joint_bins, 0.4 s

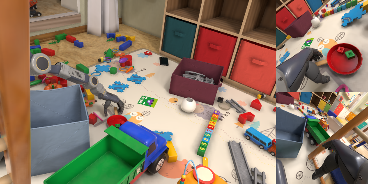R joints -30 6 -2 124 8 -87 0, 356 26 355, 2 15 -99, 79 60 11, 96, tips 15 -12 123, 21 106 124, 4 106 125, -13 107 122, -28 104 102. L joints 66 41 42 16 8 -20 -47, 284 720 36, 11 0 -99, -41 -91 -4, 73, tips 15 -3 124, 21 -90 125, 4 -91 125, -12 -91 122, -27 -93 108. Torso joints 8. Camera 1129 -40 907, -56 63 -54, 72 69 7

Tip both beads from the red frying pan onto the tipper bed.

128 128 128 128 128 128 128 255 128 128 128 128 128 128 128 128 128 128 128 128 128 128 128 137 134 128 109 133 138 117 194 128 128 128 128 128 128 128 128 128 128 128 128 128 128 128 128
